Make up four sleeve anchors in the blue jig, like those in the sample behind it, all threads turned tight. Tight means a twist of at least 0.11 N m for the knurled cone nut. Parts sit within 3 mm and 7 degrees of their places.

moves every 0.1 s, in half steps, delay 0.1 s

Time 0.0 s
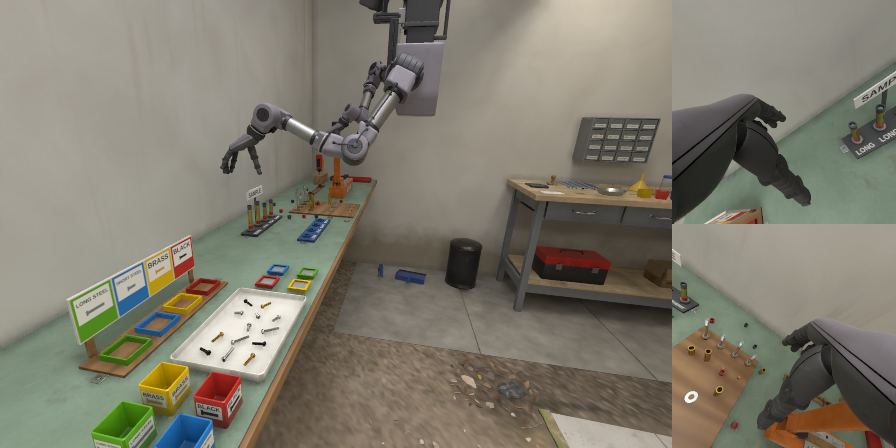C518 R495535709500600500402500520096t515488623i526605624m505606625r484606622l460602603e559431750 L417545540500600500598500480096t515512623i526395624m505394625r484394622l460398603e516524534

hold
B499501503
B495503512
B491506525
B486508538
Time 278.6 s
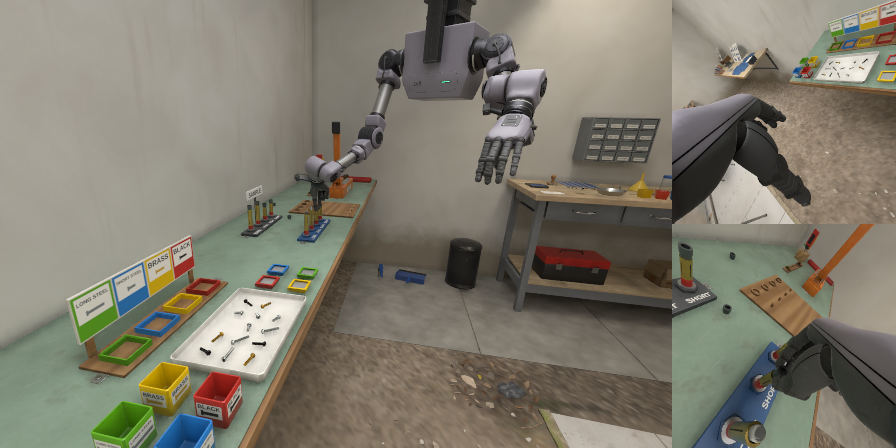C518 R479593597500600501510499600012t515533625i522560626m505560625r488543556l472540551e538516615 L591527433500600500566500575096t515512623i526395624m505394625r484394622l460398603e646506516

R501500503500472500500t500499500i500501500m500501500
R502500501500450500500t500499500i500501500m500501500
R501500498500426500500t500496500i500504500m500505500
R503502499500406500500t500495500i501505500m500505500r500498503l500499503
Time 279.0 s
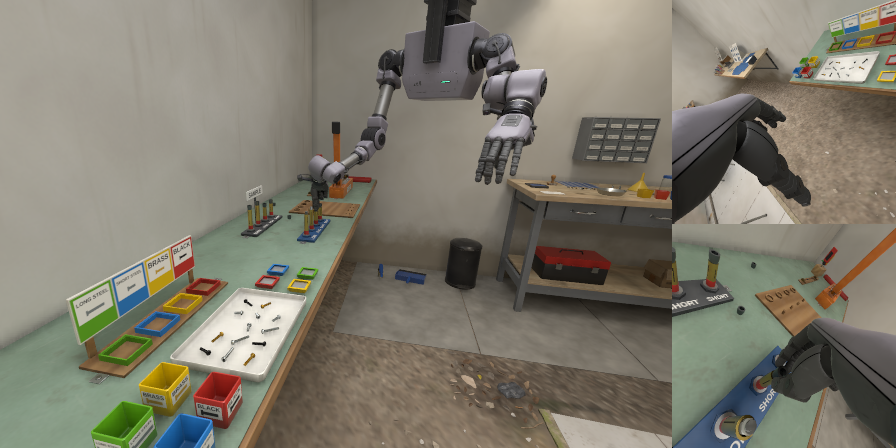C518 R479592597501600500487500599016t515531624i522562626m505562625r488543557l472540552e543519619 L591527433500600500566500575096t515512623i526395624m505394625r484394622l460398603e646506516

R504502501499394502500t500497500r500498506l500499504
R503500503499390502500m500501500r500498507l500499505
R501500503497390501500r500499505l500499504
R500500500497388501500r500500503l500499503
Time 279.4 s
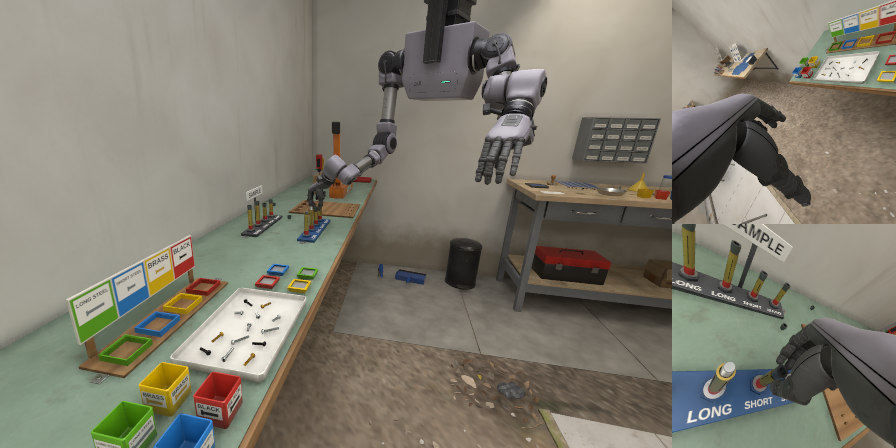C518 R479593597501600501422500563024t515527624i522567626m505567625r489541562l473539556e559524632 L591527433500600500566500575096t515512623i526395624m505394625r484394622l460398603e646506516

R499500502498386499500r500500502
R499498502498386499500
R497498501497390501500
R500498500497392501500
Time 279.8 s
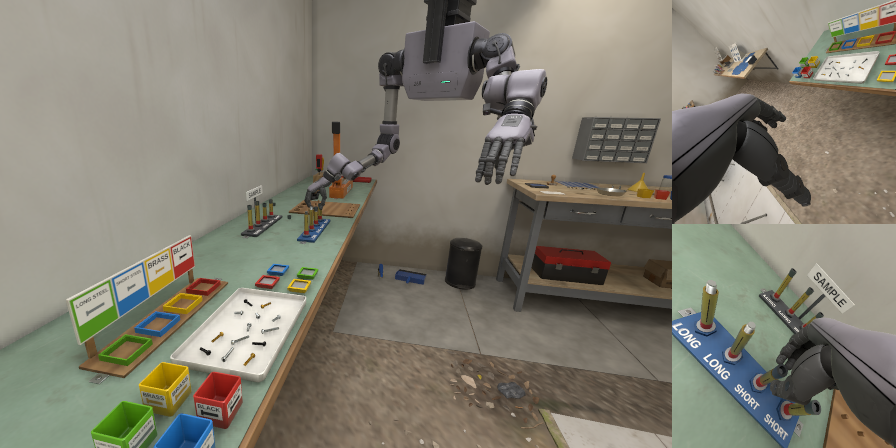C518 R479593597501600501401501485024t515527624i522567626m505567625r489540566l473538559e564524651 L591527433500600500566500575096t515512623i526395624m505394625r484394622l460398603e646506516

R499498502498398499500
R498498499496396499500
R498498499496396499500
R498498499498392499500
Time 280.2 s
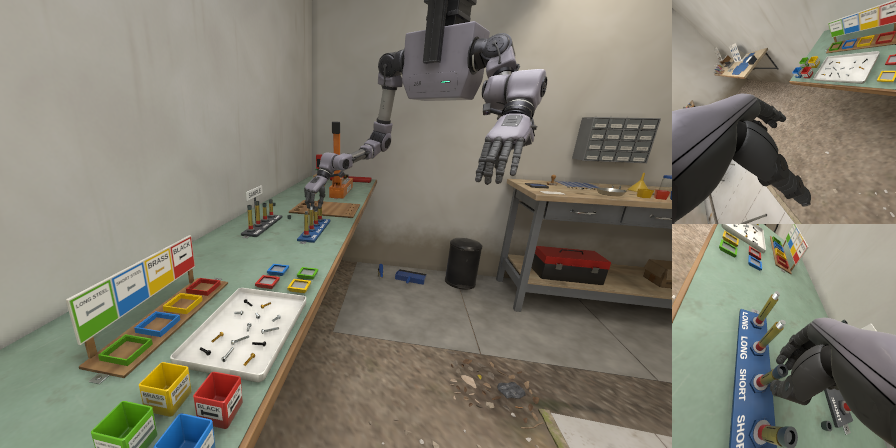C518 R479593598500600501440501420024t515527624i522567626m505567625r489540566l473538559e554522665 L591527433500600500566500575096t515512623i526395624m505394625r484394622l460398603e646506516

R498498499499388497500
R497498497499388496500
R497496497497388497500
R497496497497386497500
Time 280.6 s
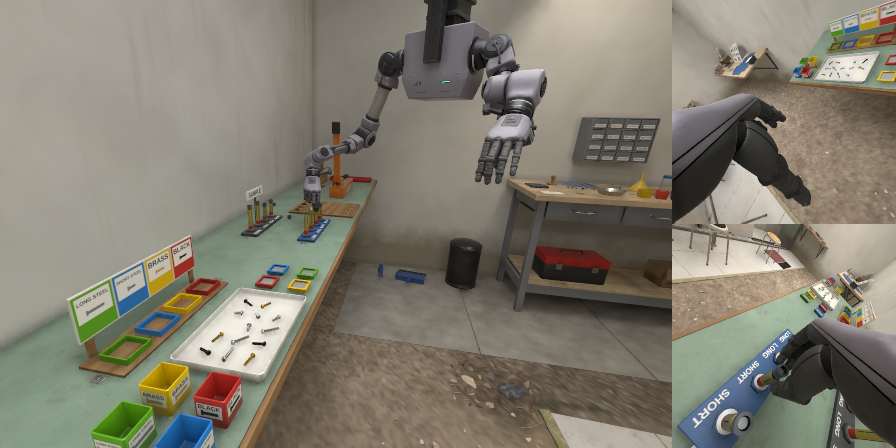C518 R479593598499600502517502401024t515527624i522567626m505567625r489540566l473538559e534517664 L591527433500600500566500575096t515512623i526395624m505394625r484394622l460398603e646506516

R499498497499386496500
R499498496501386496500
R501496496501392498500
R501496496501428498500
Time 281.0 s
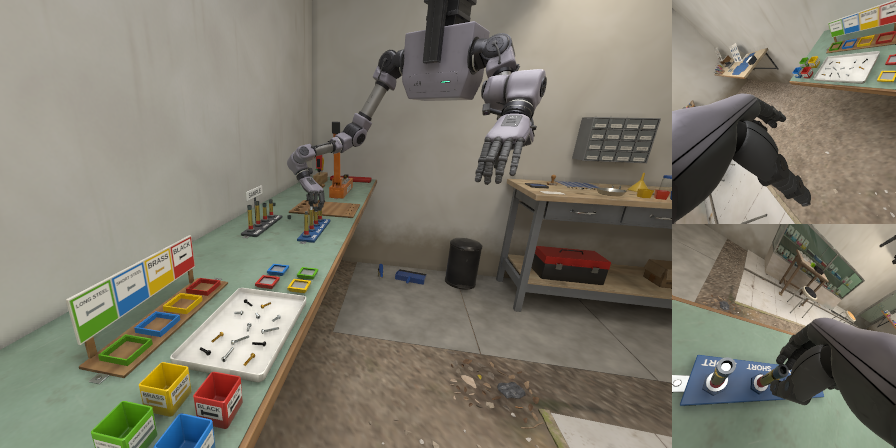C518 R478593598499600500584501446024t515527624i522567626m505567625r489540566l473538559e521514643 L591527433500600500566500575096t515512623i526395624m505394625r484394622l460398603e646506517

R503496499503474497500
R501498503503494499500
hold
Rt500501500i500497499m500499500
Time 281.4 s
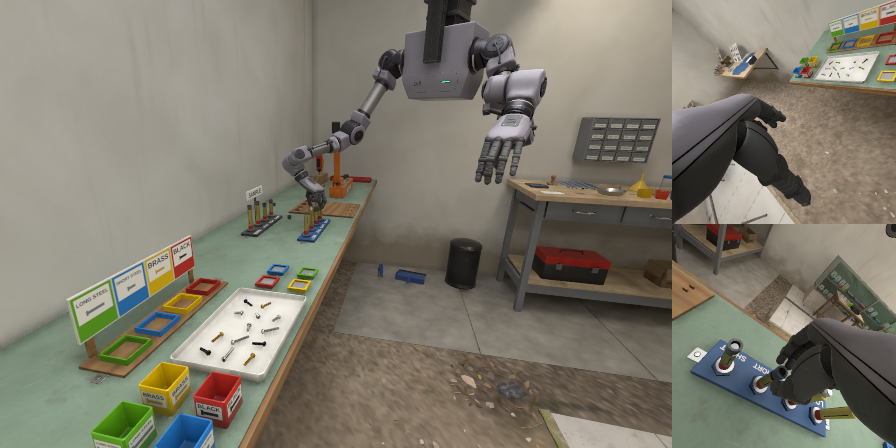C518 R479592597500600500597500476024t515527624i522567626m505567625r489540566l473538559e518512633 L591527433500600500566500575096t515512623i526395624m505394625r484394622l460398603e646506516

Rt500504500i499493499m500495500
Rt500504500
Rt500504500m500495500
Rt500504500m500497500
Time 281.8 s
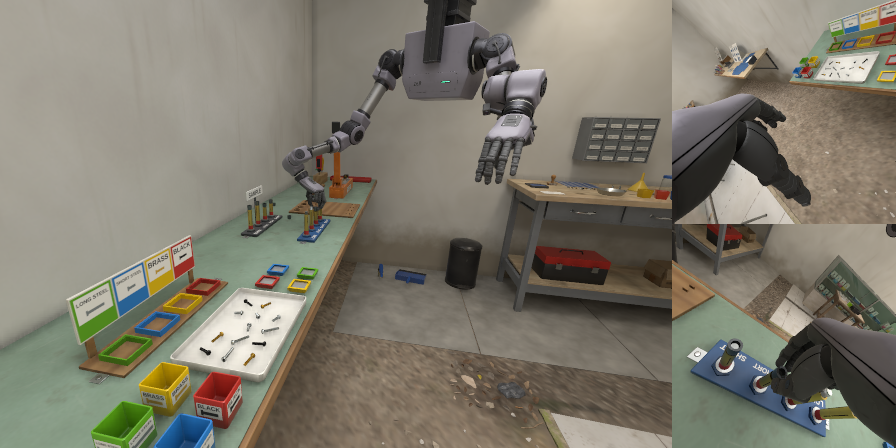C518 R479592597500600500597500476016t515530624i522561625m505562625r489540566l473538559e518512632 L591527433500600500566500575096t515512623i526395624m505394625r484394622l460398603e646506516

Rt500504499i500498499m500498499
Rt501512496i499493498m500495497r500500497l500500498
Rt501515495i499492498m500494497
Ri499492497r500500497l500500497
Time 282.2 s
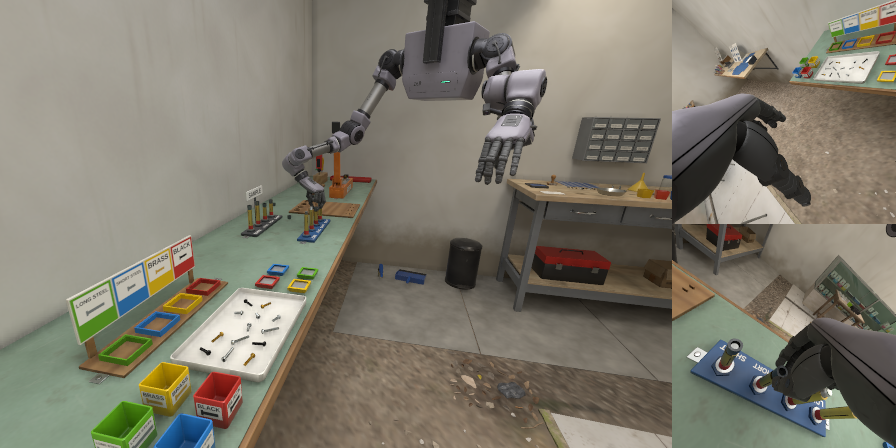C518 R479592597500600500597500476012t515533624i522561625m505560624r489540564l473538558e518512632 L591527433500600500566500575096t515512623i526395624m505394625r484394622l460398603e646506516

R501500498500504500500t502515495i499491497m500494498r500500497
R501500498500512500500i499490497m500493498l500500498
R498500499500530500500r500500497l500500498
R497502501500550500500r500501497l500500498
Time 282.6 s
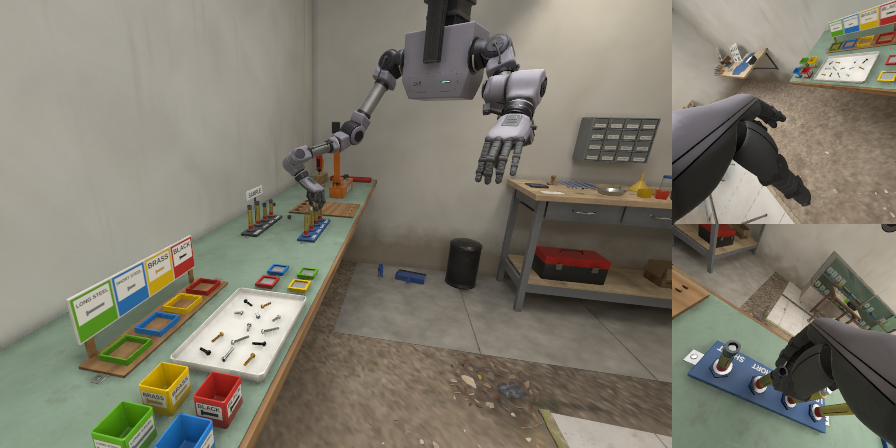C518 R479592597500600500595500469011t515534624i522560625m505559625r489540561l473538555e519512633 L591527433500600500566500575096t515512623i526395624m505394625r484394622l460398603e646506516

R499502504500578500500
R501502504499600502500r500501497l500501498
R502502505500614500500
R503502503500618500500
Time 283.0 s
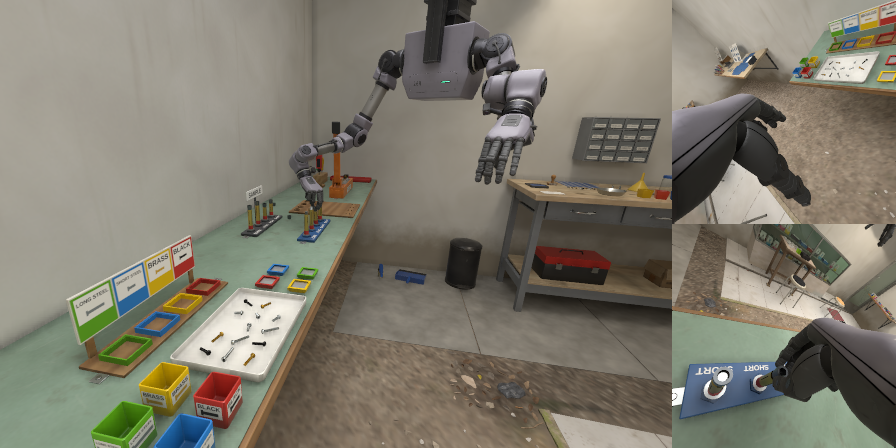C518 R478593597500600501560501420011t514533624i522560625m505559625r488541557l473538553e524515650 L591527433500600500566500575096t515512623i526395624m505394625r484394622l460398603e646506516

R501502503499616502500t503514495i499492497m500495497r500501499l500501499
R501502503499616502500t503513496m500495498
R501502503497614501500l500501499
R504502501499610504500t503514495r500501500l500501499
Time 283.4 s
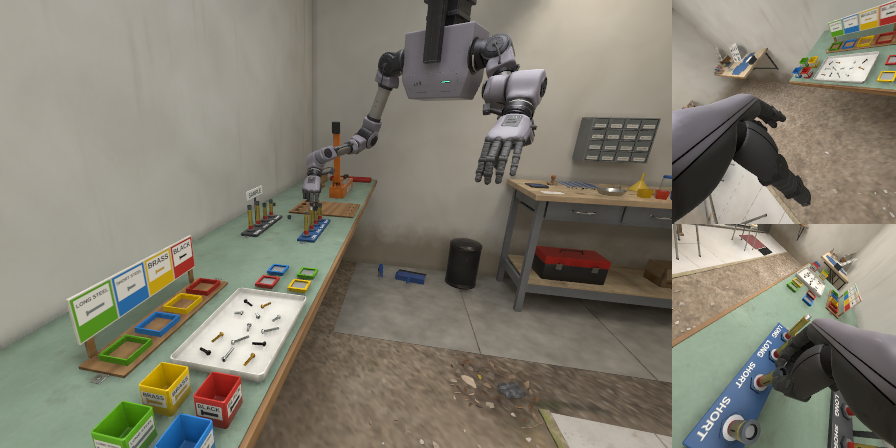C518 R478593598501600501478502403011t515533624i522559625m505559624r488542556l472539552e540518667 L591527433500600500566500575096t515512623i526395624m505394625r484394622l460398603e646506516

R504502501501604504500
R504502499501602503500
R503502499501602503500
R503502499501604503500t502515495i499491497
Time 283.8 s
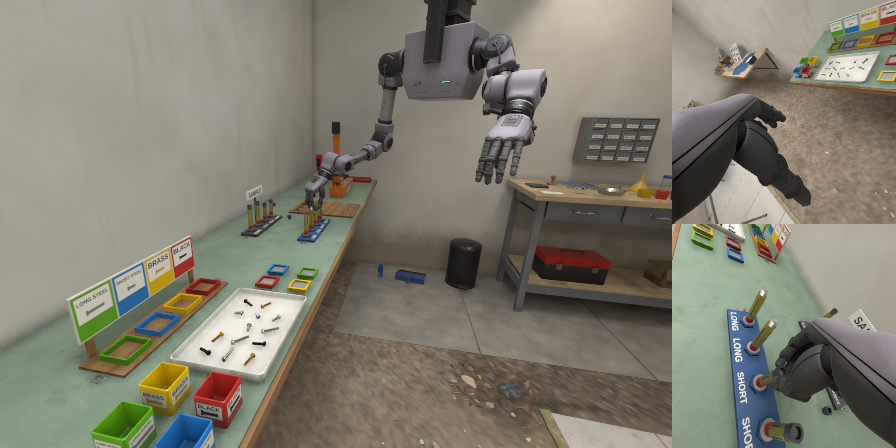C518 R479593598501600500416501446011t515533624i522560625m505559625r488543556l472540551e558522662 L591527433500600500566500575096t515512623i526395624m505394625r484394622l460398603e646506516

R504502499502606501500m500494497
R503502499504612501500
R501502496504614501500t503515495
R501502496502614501500
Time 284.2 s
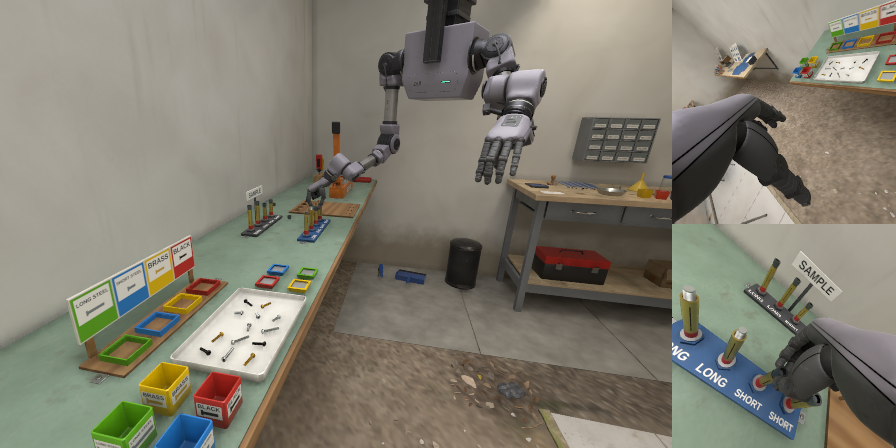C518 R479593598501600499403501523011t514534623i522560625m505559624r488543556l472540551e564524646 L591527433500600500566500575096t515512623i526395624m505394625r484394622l460398603e646506516

R503502499502616501500
R503502499504616499500
R501500496503616499500t503516495i499490497
R501500496503618499500
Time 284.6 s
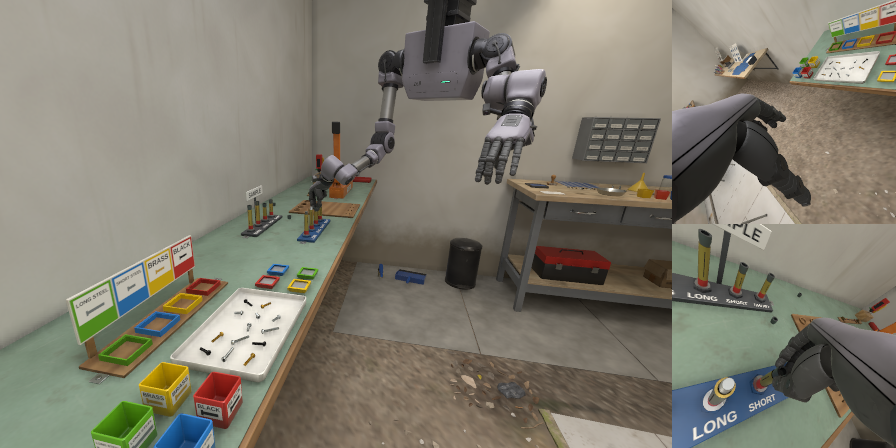C518 R479593597500600499453501588010t515533624i522560625m505559624r488543556l472540551e554523627 L591527433500600500566500575096t515512623i526395624m505394625r484394622l460398603e646506517

R501500498503604497500
R503500499503558497500m500495498
Rt503515495
Rt503514496i499491497
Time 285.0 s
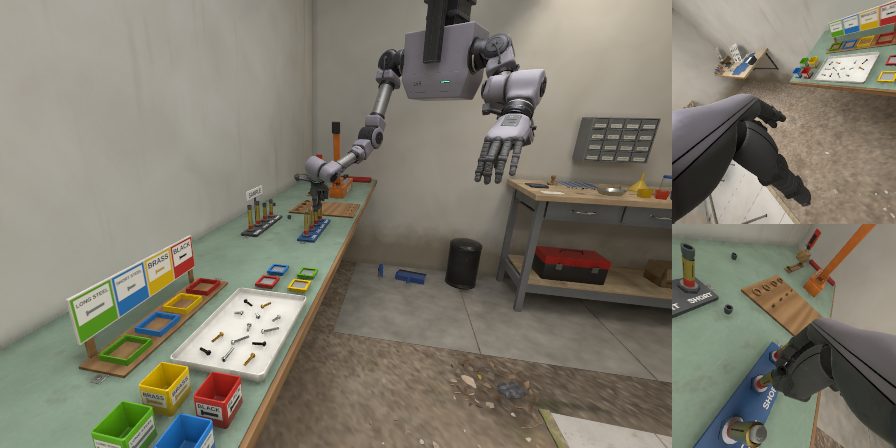C518 R479593597499600500510500599011t515533624i522559625m505559624r488543556l472540551e539517616 L591527433500600500566500575096t515512623i526395624m505394625r484394622l460398603e646506516

R500500500m500496499
Rt502509497i500494498m500497499
R498502499500498500500t500502500i500499500m500499500
R499502497500494500500t500499500i500501500m500500499
R499500497500486500500m500501500
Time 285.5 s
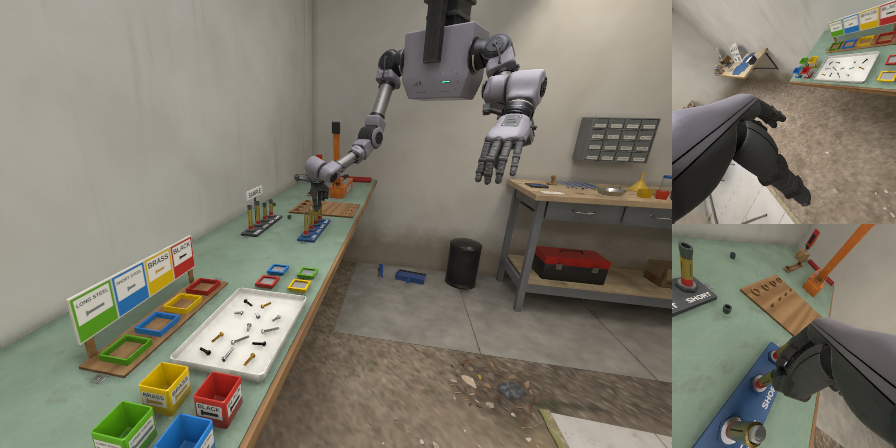C518 R479593597500600500510500600012t515533624i522560625m505559625r488543556l472540551e538516615 L591527433500600500566500575096t515512623i526395624m505394625r484394622l460398603e646506516

R500502500500472500500i500501500
R502502501498452499500t500500499i500501500m500501500
R504502501498428499500t500496500i500503500m500504500
R504502501500406500500t500496500i500504500m500505500
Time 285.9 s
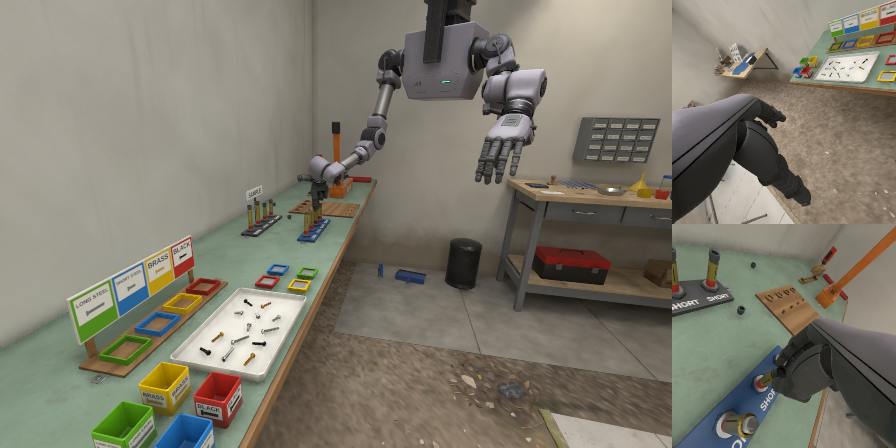C518 R479593597500600500488500599015t515531624i522562626m505560625r488543556l472540551e543518618 L591527433500600500566500575096t515512623i526395624m505394625r484394622l460398603e646506516

R501502503500390500500m500503500
R501502503499386502500t500500499i500501500
R501500503499384502500t500501500i500501500m500501500r500498504l500499503
R501500503497384501500t500500501r500497506l500499504
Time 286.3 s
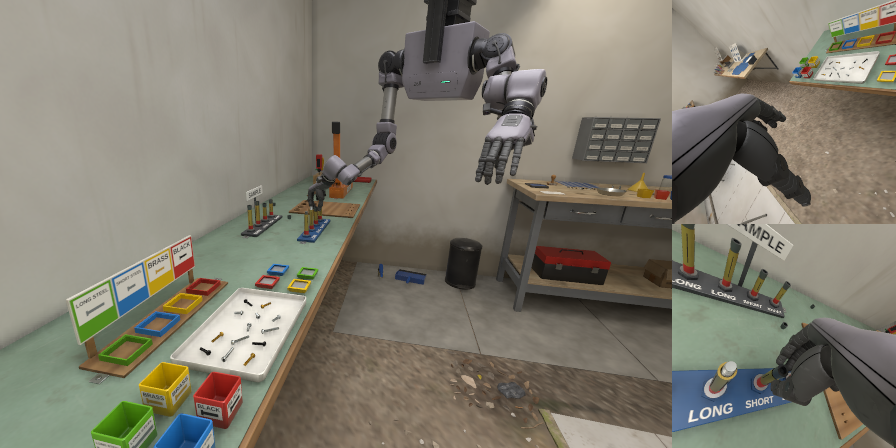C518 R479593597501600500430501571022t515528624i522566626m505564625r488543556l472540551e559524632 L591527433500600500566500575096t515512623i526395624m505394625r484394622l460398603e646506516

R499500502497382501500t500499501r500497507l500499504
R499500504497390501500m500501501r500499505l500499505
R499500504498392499500r500500504
R497498503498396499500l500499503
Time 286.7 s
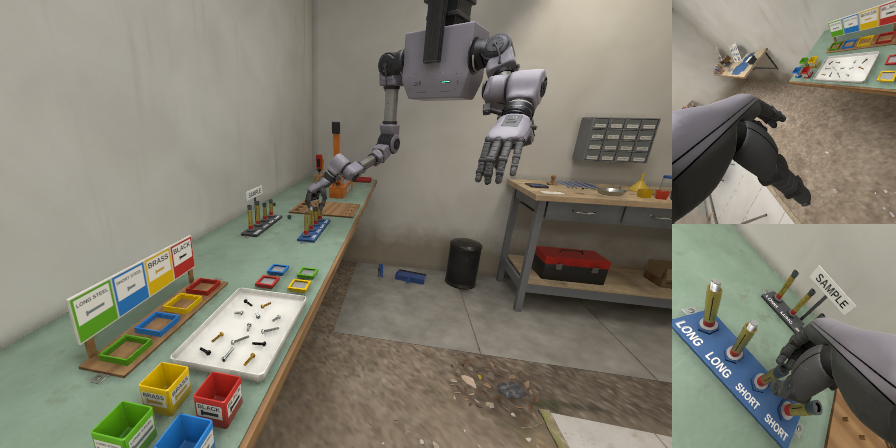C518 R480594598501600501401501483023t515528624i522566626m505566625r489540563l473539556e564524651 L591527433500600500566500575096t515512623i526395624m505394625r484394622l460398603e646506516

R496498501496400499500l500499502
R496500501496398499500
R497500501496398499500
R498498499499396497500
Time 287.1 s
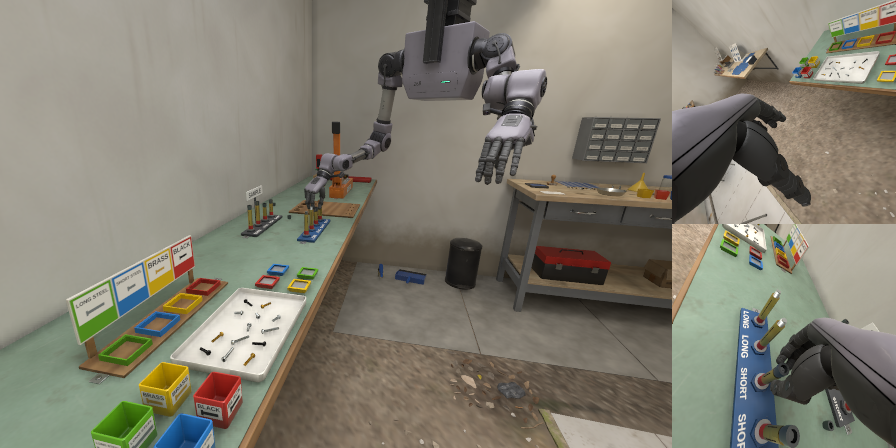C518 R479594598500600501433501426024t515528624i522566626m505566626r489540566l473538559e554522665 L591527433500600500566500575096t515512623i526395624m505394625r484394622l460398603e646506516

R497498497499390497500
R495498496497382497500
R497498497497382497500
R497496497499382497500
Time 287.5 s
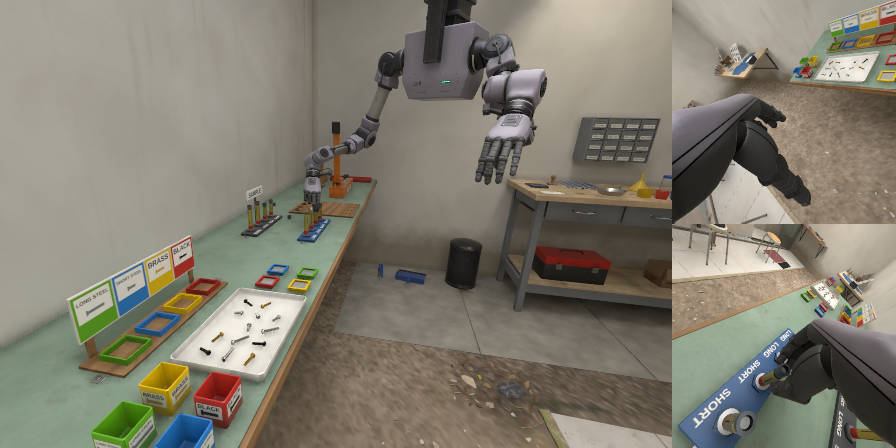C518 R479594598499600501517501401024t515528624i522566626m505566626r489540566l473537559e534517664 L591527433500600500566500575096t515512623i526395624m505394625r484394622l460398603e646506516

R499496496501384496500
R499496496501406496500
R499496496499450496500
hold
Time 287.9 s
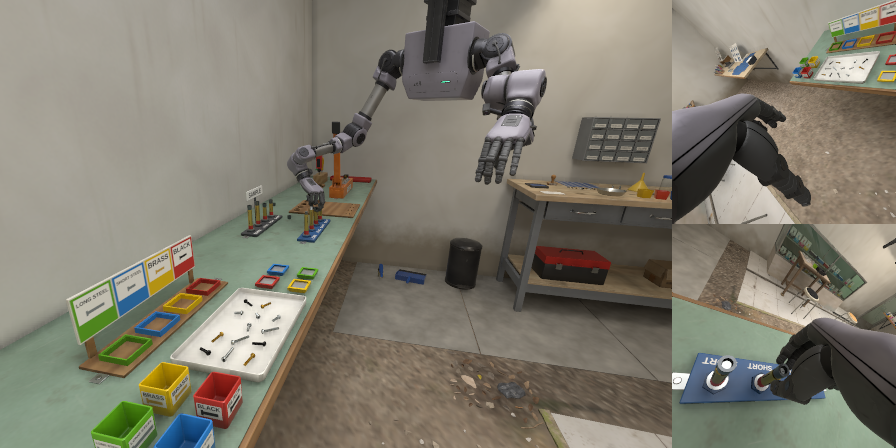C518 R478594597499600500583501444024t515528624i522566626m505566626r489540566l473537559e521515643 L591527433500600500566500575096t515512623i526395624m505394625r484394622l460398603e646506516

hold
hold
Rt500503500i500496500m500496500
Rt500505500i499494500m500494500
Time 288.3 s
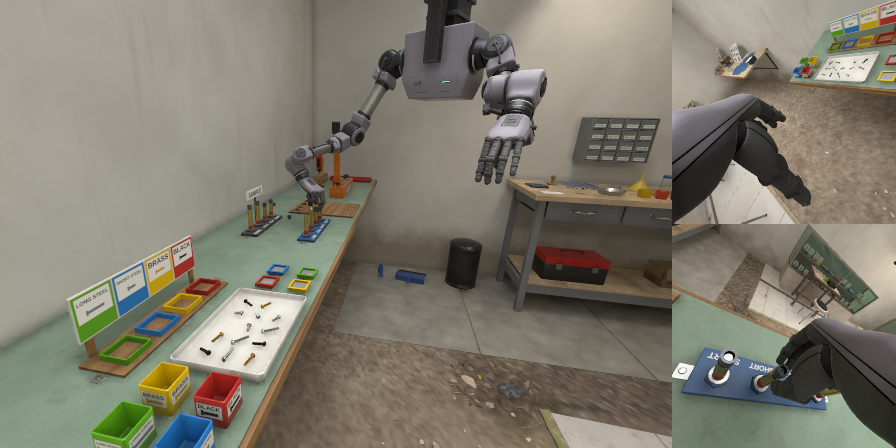C518 R478594597500600499587499450024t515528624i522566626m505566626r489540566l473537559e520514640 L591527433500600500566500575096t515512623i526395624m505394625r484394622l460398603e646506516

Rt500505500i499494500m500494500
Rt500502500i500498500m500499500
Rt501506498i500496498m500497498
Rt501510497i500494498m500496498r500500497l500500497
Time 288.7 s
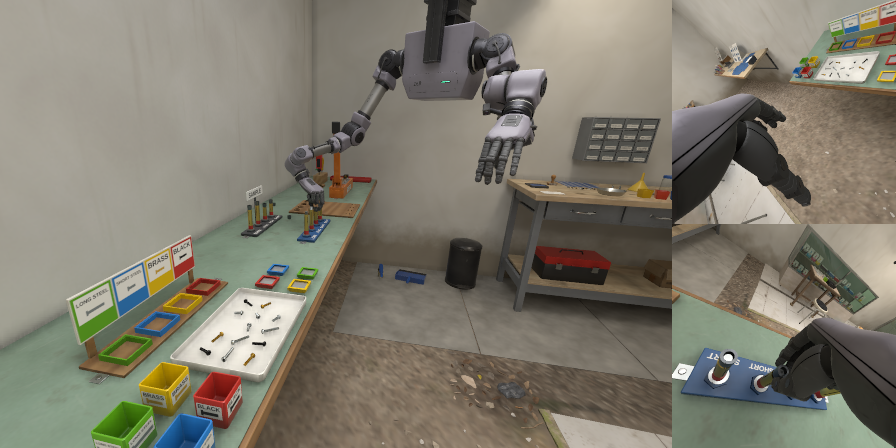C518 R478594597500600500586499450015t515531625i522562626m505560626r489540566l473537559e520514640 L591527433500600500566500575096t515512623i526395624m505394625r484394622l460398603e646506516

R500500500502502501500t501506498i500496499m500497499
R498498499502508501500t501508498i500494499m500497499r500500497
R498500499500520500500t501511497i499493498m500496498r500500497l500500498
R497500501500538500500m500495498l500500498
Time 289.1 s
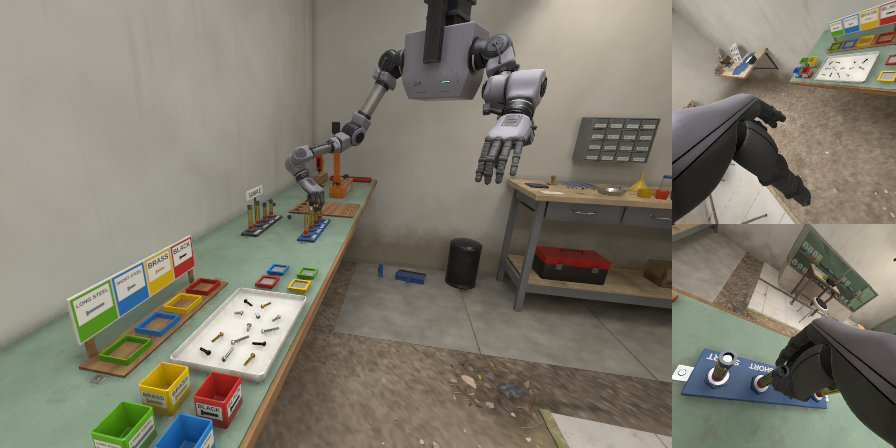C518 R478594597500600500585500448012t515533624i522561626m505559625r489540563l473537557e520514641 L591527433500600500566500575096t515512623i526395624m505394625r484394622l460398603e646506516

R499500504500562500500i499492497r500500497l500500498
R499500504499590502500r500501497l500500498
R501502504499610502500t502512497m500495498l500501498
R502502505500616500500
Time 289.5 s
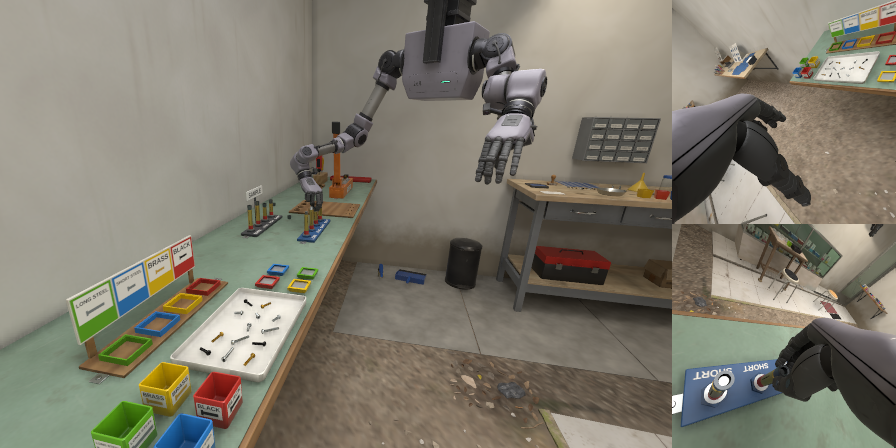C518 R478594597500600501554501416011t514533624i522560625m505559625r489541559l473537554e526516655 L591527433500600500566500575096t515512623i526395624m505394625r484394622l460398603e646506516

R503500503499616502500t502513496r500501498l500501498
R504500501499612502500
R504502501499608502500t502510497i500494499m500496499l500501499
R502502501501604503500r500501499l500501499
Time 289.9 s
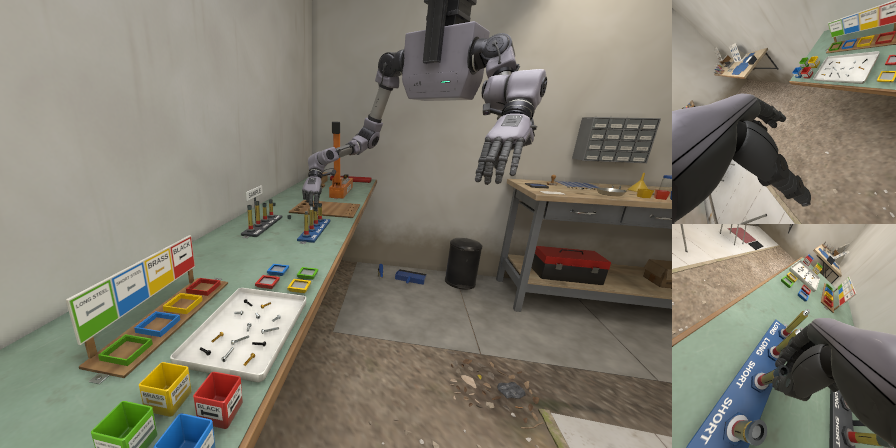C518 R479594598501600501472501404011t514533624i522560625m505559625r488542556l473539552e544519668 L591527433500600500566500575096t515512623i526395624m505394625r484394622l460398603e646506516

R504500499501602503500t502509497l500501499
R505502498501602503500t502508498i500495498m500497499
R505502498501602503500t501506498i500496498m500498499
R503502497503604503500t501505499r500500501l500500501
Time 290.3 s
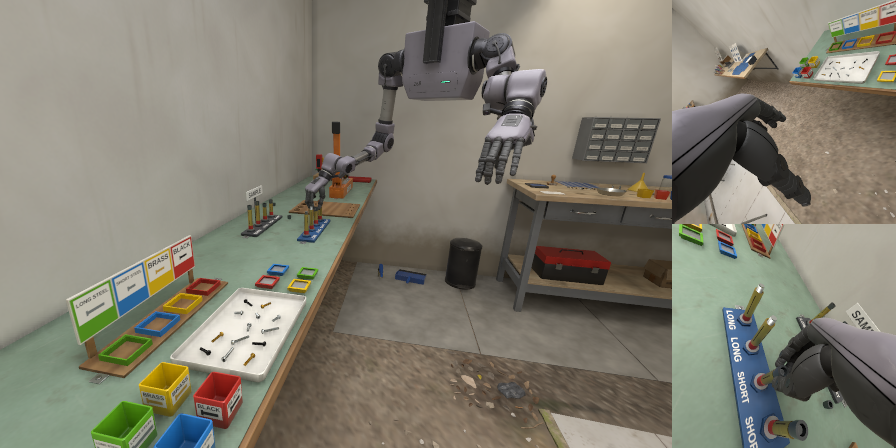C518 R479594598502600500413501451011t515533624i522560626m505559625r488543556l472540551e560523659 L591527433500600500566500575096t515512623i526395624m505394625r484394622l460398603e646506516

R503502497503614503500i500496499r500499502l500500502
R501500496504616501500t502509498i500495499m500497499
R501500496504618501500t502511497i500494499m500496499l500501500
R501500496504588501500r500501499l500500499
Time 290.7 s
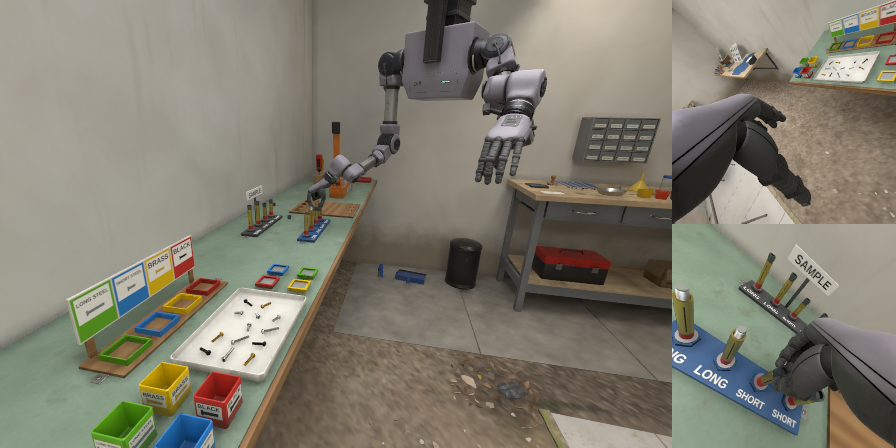C518 R480594598501600499404501529012t515533624i522560625m505559625r488542557l472540552e563524642 L591527433500600500566500575096t515512623i526395624m505394625r484394622l460398603e646506516

R501500498502542501500t501509497m500497498
R502500501t501507498i500495498m500497498
Rt501503499i500497499m500499499r500499501l500500501
Rr500499502l500499502
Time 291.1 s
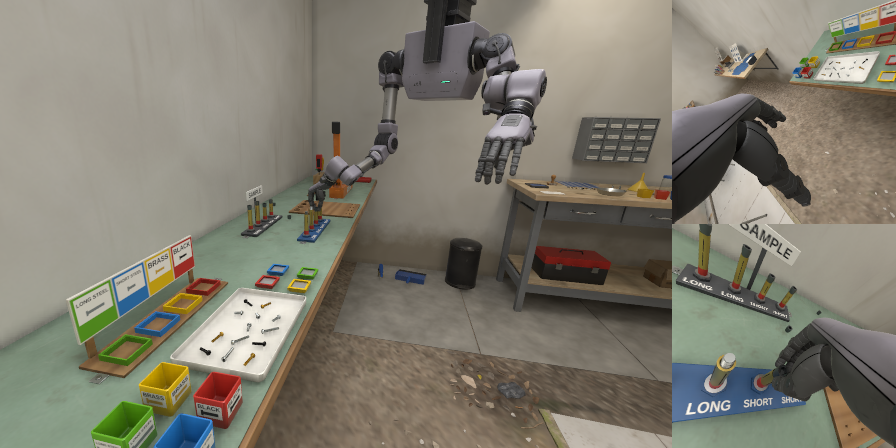C518 R480594597500600500423500564012t515533624i522560626m505559625r488543556l472540551e559524633 L591527433500600500566500575096t515512623i526395624m505394625r484394622l460398603e646506516

Rt501505499r500499503
Rt502509498i500495499m500496499
Rt502517495i499491497m500493497
R500500500500502500500t503522492i499488496m500490496r500500499l500500499
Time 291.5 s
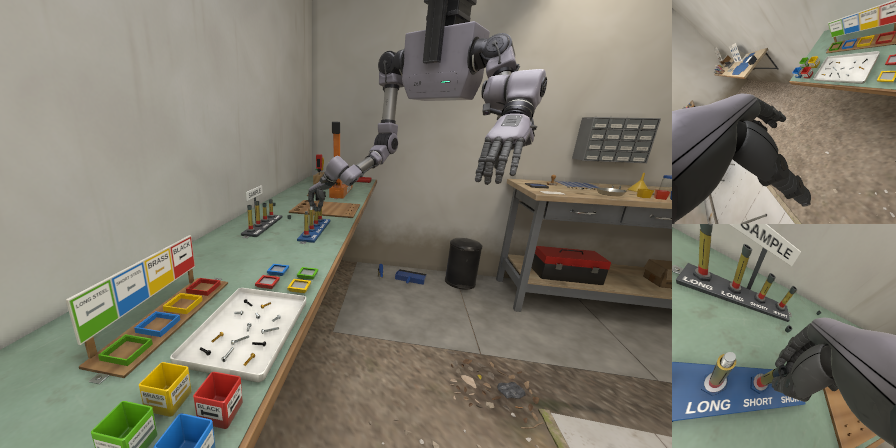C518 R480594597500600500423500564012t515533624i522561626m505559625r488542559l473539553e559524633 L591527433500600500566500575096t515512623i526395624m505394625r484394622l460398603e646506516

R500500500500508500500r500501498l500501498
R500500500500514500500i499488496r500501497
R500500500502522501500t503519493
R500500500503526499500
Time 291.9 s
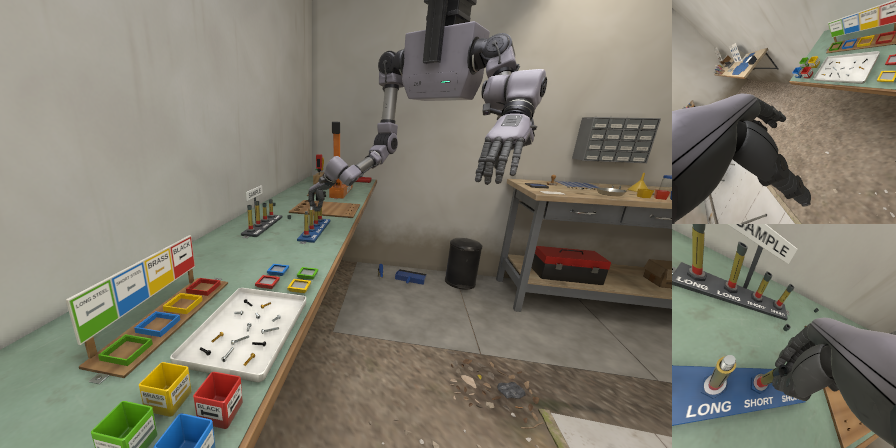C518 R480594597500600500427500568010t515534624i522560626m505558625r488543557l472540552e558524631 L591527433500600500566500575096t515512623i526395624m505394625r484394622l460398603e646506516

R501500498501516498500t503518494m500491496
R500500500500506500500i499489496
Rm500492496
Rt503517494
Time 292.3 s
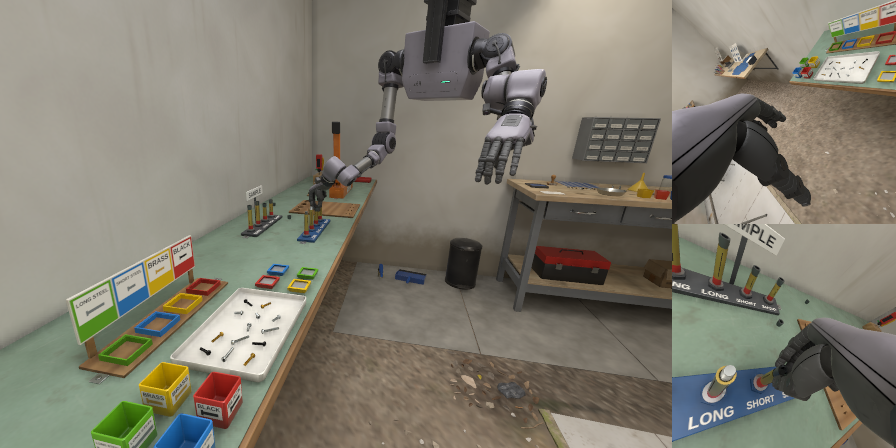C518 R480594597500600501435500576010t515534624i522560626m505558625r488543556l472540551e556523628 L591527433500600500566500575096t515512623i526395624m505394625r484394622l460398603e646506516

R500500500500504500500i499490497m500492497
R501500498498522499500
R501500498498534499500
R501500498500524500500
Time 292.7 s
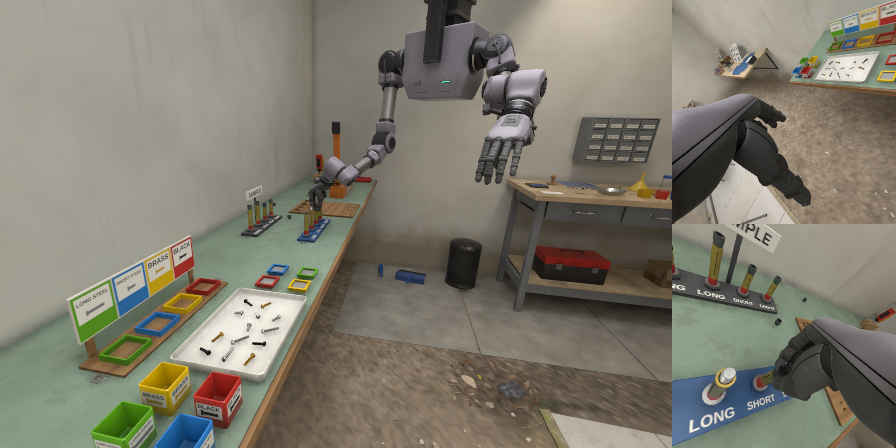C518 R480594597500600500441500581010t515534624i522560626m505558625r488543556l472540551e555523627 L591527433500600500566500575096t515512623i526395624m505394625r484394622l460398603e646506516

Rt503516495
Rt503515495m500493497
R500500500t503517494m500492496
R500500500500504500500t503520493i499488496m500491496
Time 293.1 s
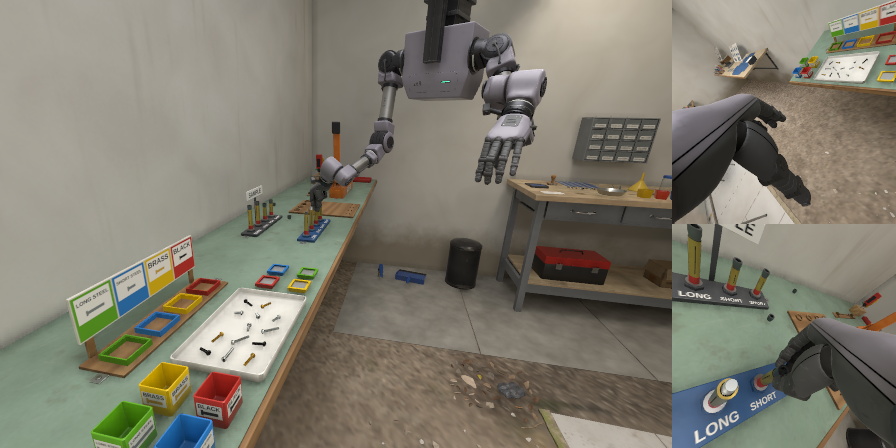C518 R480594597500600500450500586010t515534624i522560626m505558625r488543556l472540551e553522625 L591527433500600500566500575096t515512623i526395624m505394625r484394622l460398603e646506516

R500500500500522500500t503521492m500490495
R500500500500534500500
R501500498501524498500t504520493
Rt503514496i499491497m500493497r500500499l500501499
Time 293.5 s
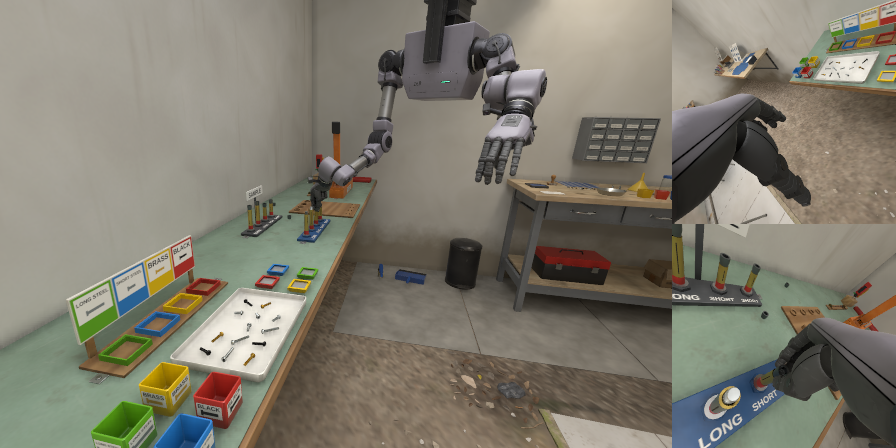C518 R480594597500600500459500591010t514534624i522560626m505558625r488543556l472540551e550521623 L591527433500600500566500575096t515512623i526395624m505394625r484394622l460398603e646506516

R500500500500502500500t503515495
Rt503517494i499490496m500492496
Rt504519493i499489496
R500500500500504500500t504520493m500491496
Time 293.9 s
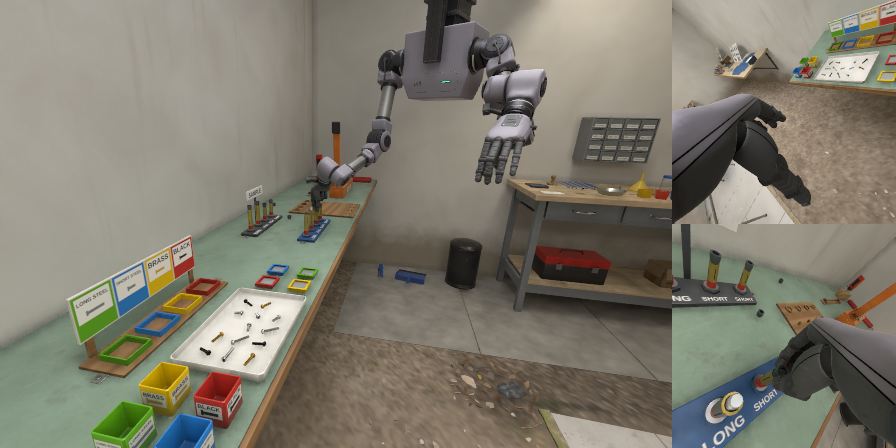C518 R479594597500600500465500594010t514533624i522560626m505558625r488543555l472541550e549521622 L591527433500600500566500575096t515512623i526395624m505394625r484394622l460398603e646506516

R500500500500522500500t504521492i499488496
R501500498500534500500t504522492m500490496
R501500498500524500500m500490495
hold
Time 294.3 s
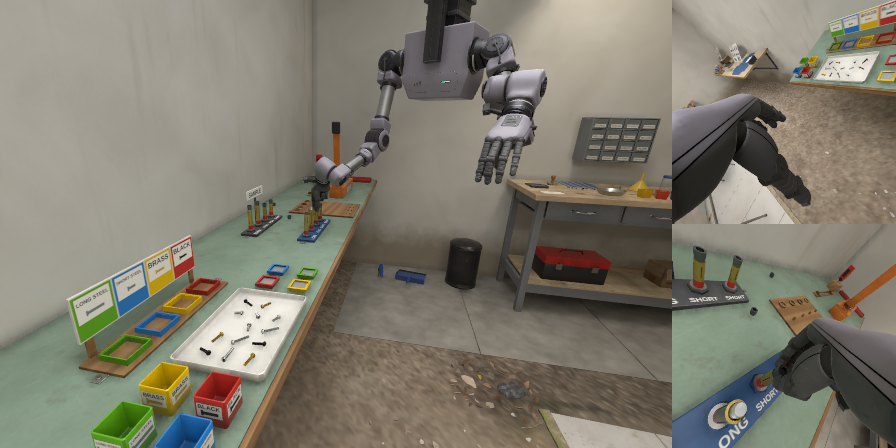C518 R479594597500600500478500598010t514534624i522560626m505559625r488543555l472541550e546519619 L591527433500600500566500575096t515512623i526395624m505394625r484394622l460398603e646506516

hold
Rt505520493
R500500500
hold
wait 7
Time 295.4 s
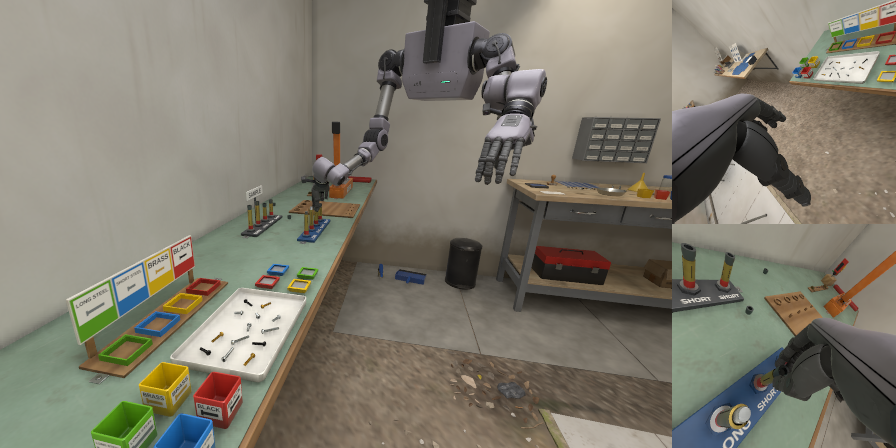C518 R479594597500600500482500598010t514533624i522559626m505558625r488543555l472541550e545519619 L591527433500600500566500575096t515512623i526395624m505394625r484394622l460398603e646506516

Rt505519493i499489496m500491496
Rt502509497i500495498m500496498
Rt499500500i500500501m500499500
Rt500499500i500501500m500501500
hold
Ri500501499m500501499
Rt501499500i500501500m500502500
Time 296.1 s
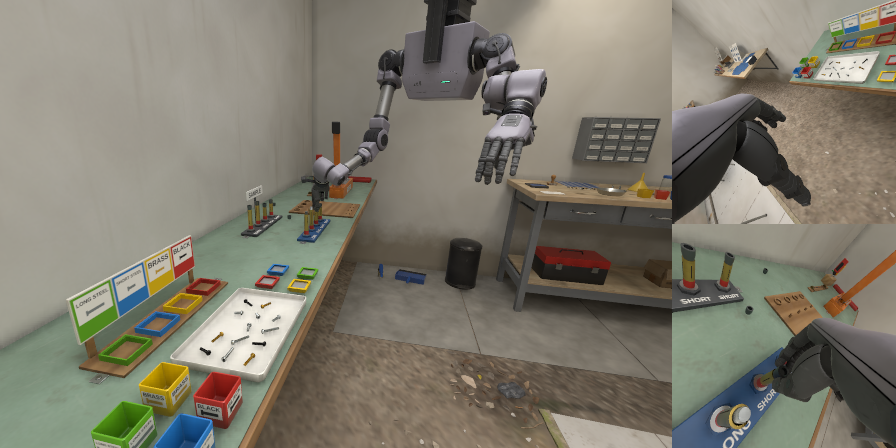C518 R479594597500600500482500598014t514531625i522561626m505560625r488543555l472541550e545519619 L591527433500600500566500575096t515512623i526395624m505394625r484394622l460398603e646506516

Ri500502500m500502500
Rt500498500i500502500
Rt500499500i500501500
Rt500500499
Rt500501500
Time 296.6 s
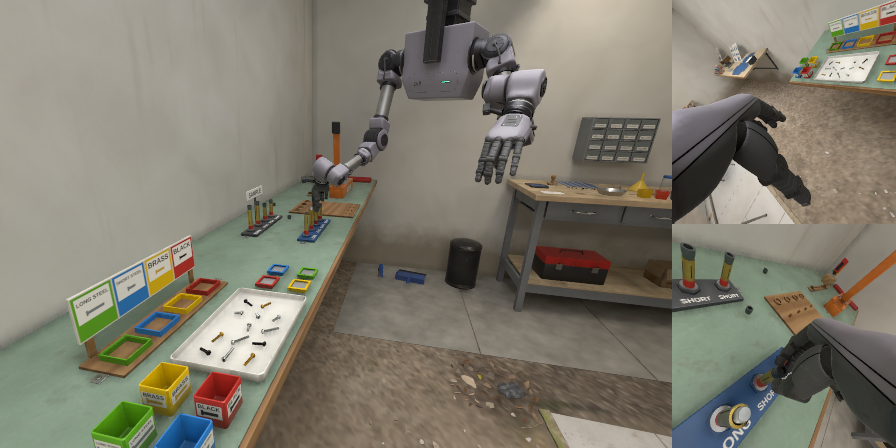C518 R480594597500600500482500598018t514529624i522564626m505562625r488543555l472541550e545519619 L591527433500600500566500575096t515512623i526395624m505394625r484394622l460398603e646506516

hold
Rt500499500m500501500
R500500500500496500500t500497500i500503500m500504500r500499503l500499502
R498500499498488499500r500499505l500499504
R498500499498484499500m500503500r500499505l500499505
R499500502500484500500t501499500r500499506l500499505
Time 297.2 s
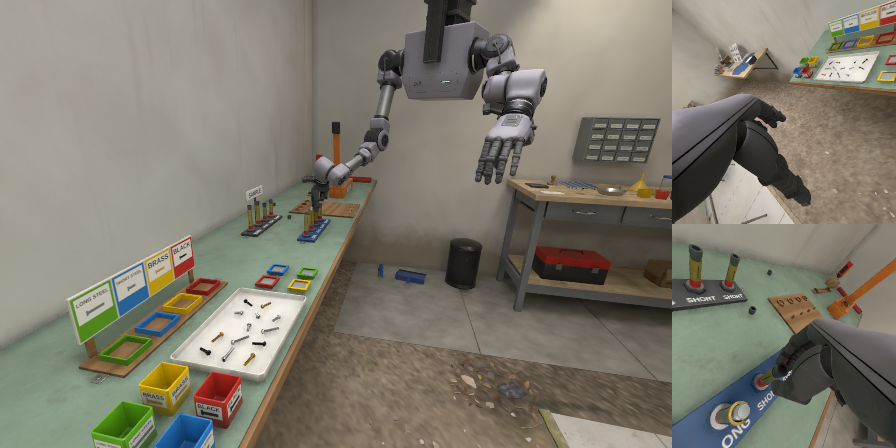C518 R479594597500600500478500598022t514528624i522566626m505565625r488542558l472540552e546519619 L591527433500600500566500575096t515512623i526395624m505394625r484394622l460398603e646506516

R500500500500462500500r500499505l500499504
R502500501500424500500i500500499r500499504l500498503
R503502503500398500500l500499502
R503502503500392500500r500500501
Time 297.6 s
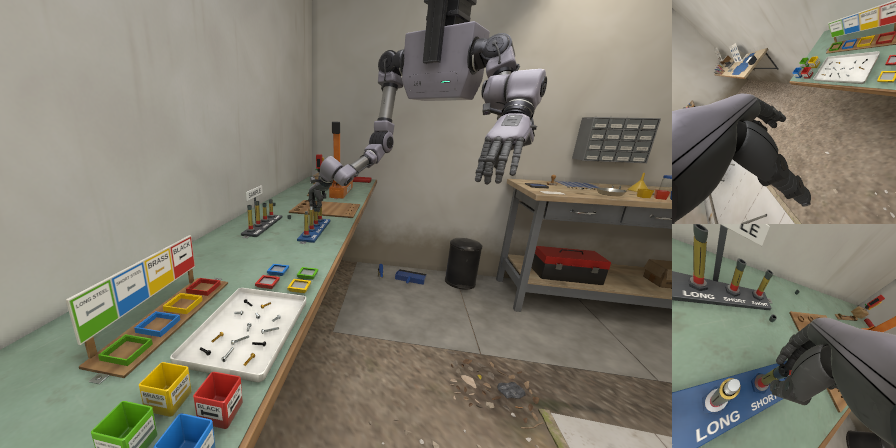C518 R479594597501600500440501580024t515527624i522566625m505566625r489540565l473538558e552522625 L591527433500600500566500575096t515512623i526395624m505394625r484394622l460398603e646506516

R501498503499418502500r500500501l500500501
R501498503499460502500
hold
hold
